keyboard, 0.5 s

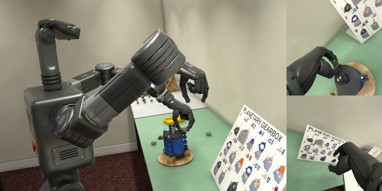R 140 276 967, 0 100 0, 94 0 -33, 21, tips 15 22 124, 15 72 126, 6 44 74, -10 40 66, -22 39 59. L 122 489 1264, 0 100 1, -100 0 8, 19, tips 16 -28 124, 24 -62 125, 7 -61 125, -10 -40 61, -21 -39 55. Base. Camera 628, -3 24 97, 99 12 0

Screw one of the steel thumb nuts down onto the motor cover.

R> x1 L> r1 s1 e41 x15 ring 0 0 -2 little -1 -1 -3
